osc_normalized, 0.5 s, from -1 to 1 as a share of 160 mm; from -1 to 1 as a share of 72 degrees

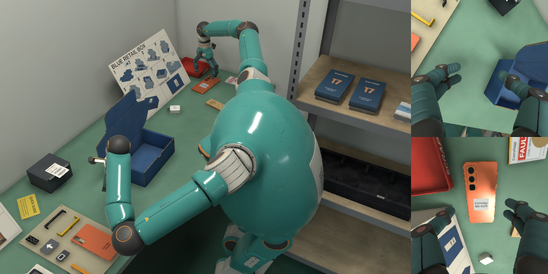R 356 -722 75, -1 0 -100, -93 36 1, 90, tips 0 -54 145, 12 53 146, -12 52 146. L 492 133 126, 38 -25 -89, 20 -92 34, 65, tips 0 41 141, 12 -40 142, -12 -40 142. Base. Camera -107 1117 1201, 19 -75 -63, -97 -24 -1

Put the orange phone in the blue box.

[-0.015, 0.000, -0.344, 0.000, 0.000, -0.007, -0.42, 0.000, 0.000, 0.000, 0.000, 0.000, 0.000, 0.000, 0.000, 0.000, 0.000, 0.000, 0.000, 0.000, 0.000, 0.000, -0.03, 0.000, 0.000, 0.000, 0.000, 0.000, 0.000, 0.000, 0.000, 0.000, 0.000, 0.000, 0.000]
